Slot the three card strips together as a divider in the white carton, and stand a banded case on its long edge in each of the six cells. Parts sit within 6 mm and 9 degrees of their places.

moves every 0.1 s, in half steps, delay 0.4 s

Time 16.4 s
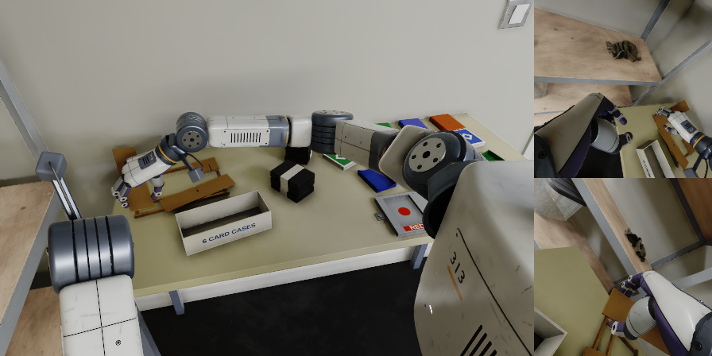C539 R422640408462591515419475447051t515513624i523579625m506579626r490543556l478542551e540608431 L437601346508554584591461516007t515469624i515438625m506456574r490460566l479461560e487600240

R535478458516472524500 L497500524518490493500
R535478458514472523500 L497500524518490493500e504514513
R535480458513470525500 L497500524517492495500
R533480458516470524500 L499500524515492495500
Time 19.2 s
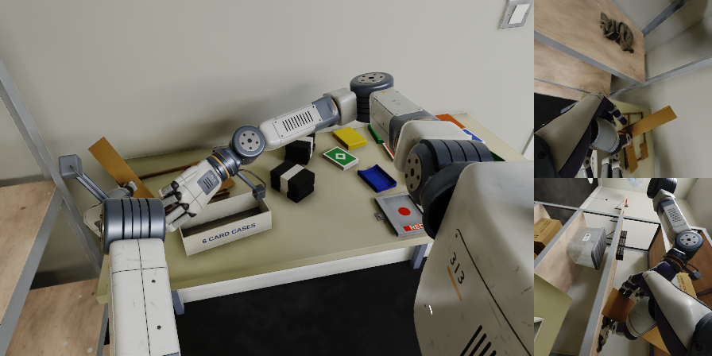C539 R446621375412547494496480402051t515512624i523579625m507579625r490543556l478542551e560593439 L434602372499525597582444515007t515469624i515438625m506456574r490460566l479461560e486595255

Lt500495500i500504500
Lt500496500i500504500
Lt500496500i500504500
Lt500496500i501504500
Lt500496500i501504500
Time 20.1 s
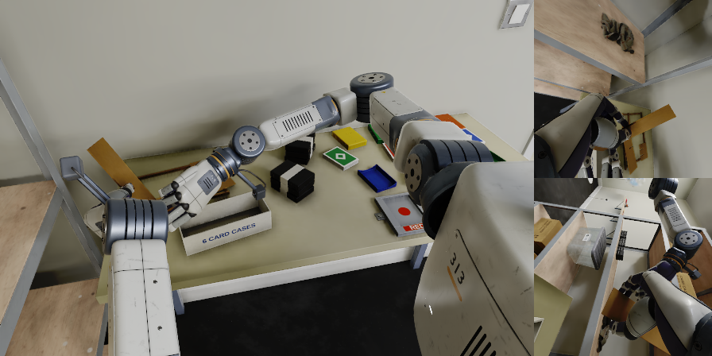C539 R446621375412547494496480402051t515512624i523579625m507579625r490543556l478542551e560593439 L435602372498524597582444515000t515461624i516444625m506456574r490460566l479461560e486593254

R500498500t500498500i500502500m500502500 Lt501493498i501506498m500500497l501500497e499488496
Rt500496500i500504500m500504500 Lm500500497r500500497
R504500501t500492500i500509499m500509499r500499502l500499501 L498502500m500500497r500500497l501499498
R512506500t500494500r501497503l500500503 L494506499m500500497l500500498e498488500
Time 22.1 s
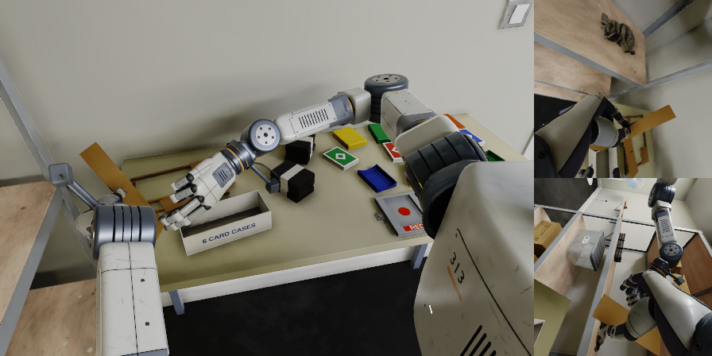C539 R454618375412547494496480402069t515505624i524589626m506588625r490540566l478539560e568594439 L430604371499524597582444515000t515459624i516445625m506456567r490459559l479459554e486588254

B489497437
B487497429
B486496424
B486494422
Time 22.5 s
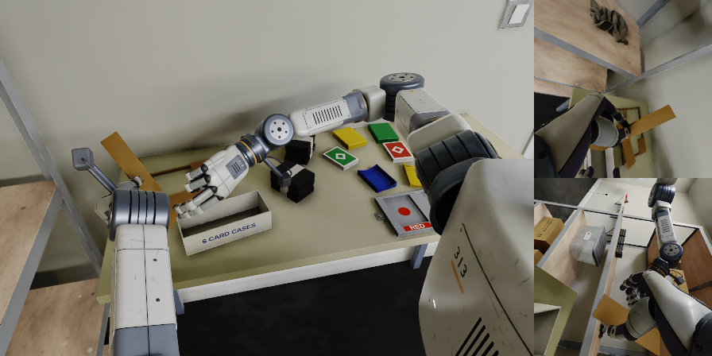C539 R464618388412547502487480403069t515505624i524589626m506588625r490540566l478539560e584594441 L440604386508524597583444507000t515459624i516445625m506456567r490459559l479459554e484588264

L502500500 B488494424
B489494431
B491495442
B493495454
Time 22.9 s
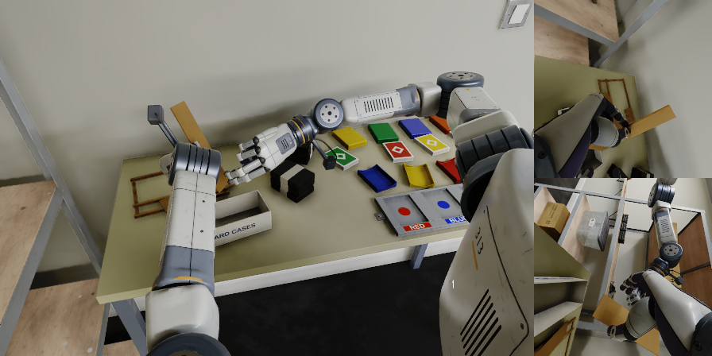C539 R491618413414547521467480408069t515505624i524589626m506588625r490540566l478539560e619594440 L468604417528524593582444489000t515459624i516445625m506456567r490459559l479459554e485588288

B495496466
B497498482
hold
hold
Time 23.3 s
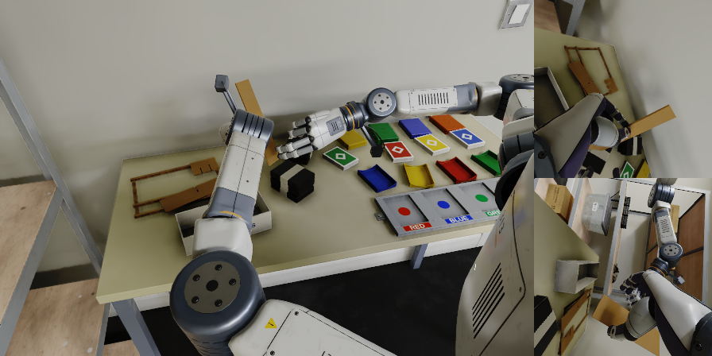C539 R517618431419547535451480415069t515505624i524589626m506588625r490540566l478539560e648594434 L495604438544524587579445475000t515459624i516445625m506456567r490459559l479459554e489588308

hold
hold
hold
hold
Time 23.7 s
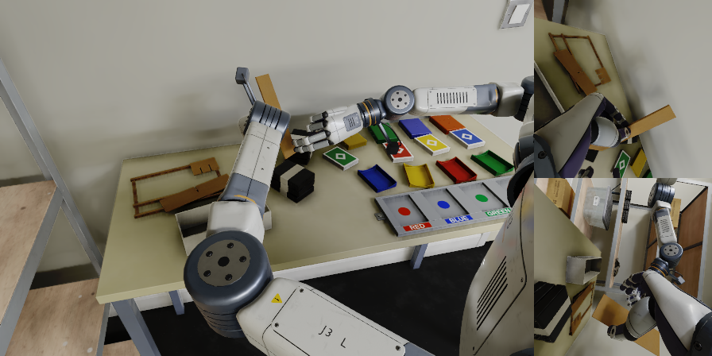C539 R522618433420547538449480417069t515505624i524589626m506588625r490540566l478539560e653594433 L500604441546524585579444473000t515459624i516445625m506456567r490459559l479459554e490588312

hold
hold
R499502504498504500500t500501500m500499500 L496502497497502504500
R502504509494508499500t501506500i500498500m500497500r500500499l501500499 L493504494496504507500e495482495
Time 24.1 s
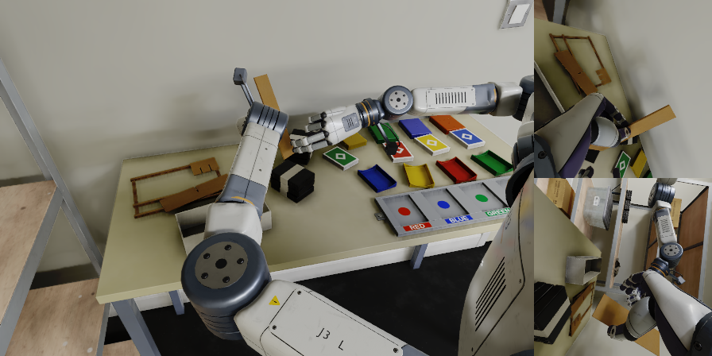C539 R522618433420547538449480417069t515505624i524589626m506588625r490540566l478539560e653594433 L500604441546524585579444473000t515459624i516445625m506456567r490459559l479459554e490588312

R503508517488516498500t501500500i500501500m501500500r500500501l501500500 L484508487491510514500e490466490
R503512523482524496500t500505500i500498500m500498500r500500499l500500499 L477510481488514520500e488466487
R503514527480528496500t500499500i500499500m500501500r500500501l500500501e500482502 L472512478485516524500e488472487
R502514529480528496500e502492500 L472514478485516525500
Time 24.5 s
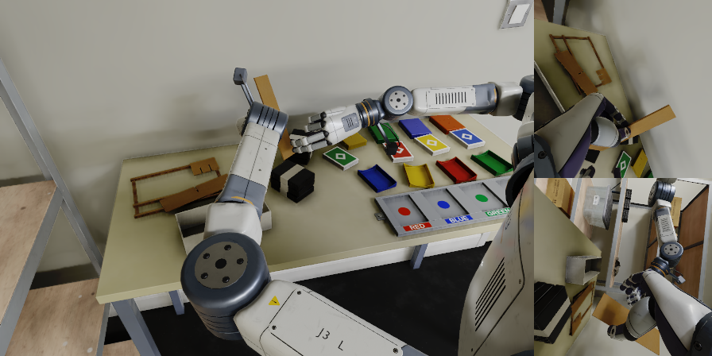C539 R522618434421548539447479418067t515506624i524588626m506587625r490540566l479539560e653594433 L499605441547526584579446473000t515459624i516445625m506456567r490459559l479459554e489587312

R500514529480528496500e500510500 L472514478485516525500
R500514531478530496500 L474514478484518527500
R496516530476530495500 L472514478484518527500
R490516531476532495500l500500499 L472514476482520529500e496498491
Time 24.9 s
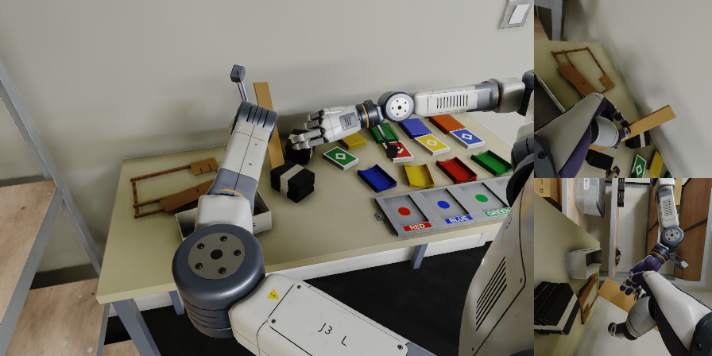C539 R523621439429554545434472431064t515508624i523587626m506587625r490540566l479539560e653591433 L495608437550540577584455469000t515459624i516445625m506456567r490459559l479459554e488581309

R483516531476534495500m500499500 L470516476482520529500
R480514531476534497500 L474518476482520529500
R476514530476534497500 L476518479484518529500
R472516529476534497500 L476516477481518531500
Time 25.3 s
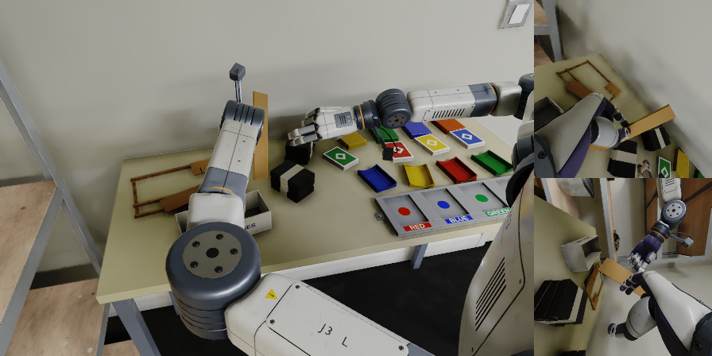C539 R523624445440563549421465449065t515507624i523587626m506587625r490540566l479539560e651594434 L489611432550556566587467463000t515459624i516445625m506456567r490459559l479459554e487580308

R466516528476534495500 L476516477481520531500
R460516527476534495500 L477518475481520531500
R454518525475534495500 L478520475481520531500
R450518525475534495500 L478518475481520531500
